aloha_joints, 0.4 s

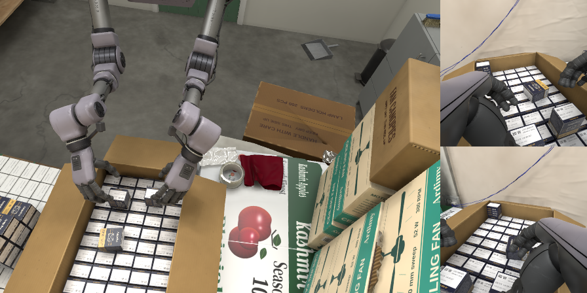R joints 36 -11 72 13 -66 19, 693 -87 249, 6 54 -84, 100 -10 0, 63, tips 15 8 125, 24 86 125, 5 87 125, -14 87 122, -36 87 109. L joints 39 -11 68 20 -68 9, 687 53 248, -5 -55 -84, -100 9 0, 63, tips 15 -8 124, 24 -86 125, 5 -86 125, -14 -87 122, -36 -87 109. Torso joints 402. Base. Camera 1102 154 1060, -58 8 -81, 0 99 10
[0.687, -0.197, 1.180, 0.345, -1.190, 0.162, 0.66, 0.015, -0.008, 0.124, 0.024, -0.086, 0.125, 0.005, -0.086, 0.125, -0.014, -0.087, 0.122, -0.036, -0.087, 0.109, 0.634, -0.184, 1.261, 0.224, -1.144, 0.332, 0.66, 0.015, 0.008, 0.125, 0.024, 0.086, 0.125, 0.005, 0.087, 0.125, -0.014, 0.087, 0.122, -0.036, 0.087, 0.109, 0.402, 0.000, 0.000, 0.000]

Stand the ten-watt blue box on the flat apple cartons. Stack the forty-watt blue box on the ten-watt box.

[0.683, -0.197, 1.135, 0.356, -1.145, 0.146, 0.57, 0.015, -0.014, 0.124, 0.024, -0.082, 0.125, 0.005, -0.082, 0.125, -0.014, -0.083, 0.122, -0.035, -0.083, 0.109, 0.635, -0.186, 1.209, 0.218, -1.105, 0.321, 0.61, 0.015, 0.010, 0.125, 0.024, 0.082, 0.125, 0.005, 0.083, 0.125, -0.014, 0.083, 0.122, -0.035, 0.083, 0.109, 0.402, 0.000, 0.000, 0.000]
